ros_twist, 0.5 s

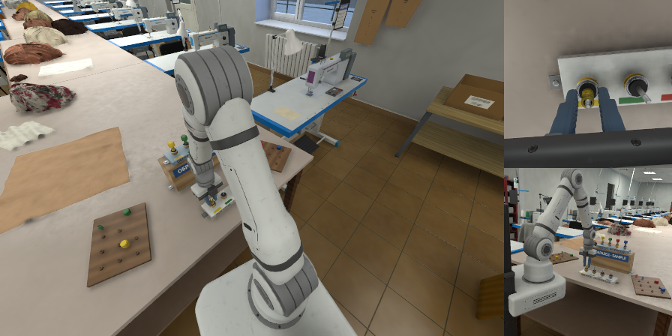R 466 61 66, 0 0 -100, 30 -95 0, 23. Base. Camera -5 113 730, 61 -32 -73, -46 -89 0

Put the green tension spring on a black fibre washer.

twist: {linear: {x: 0.001, y: 0.002, z: 0.029}, angular: {x: 0.00, y: 0.00, z: 0.00}}
gripper: {position: 0.019}
cmd_vel: {linear: {x: 0.000, y: 0.000}, angular: {z: 0.000}}
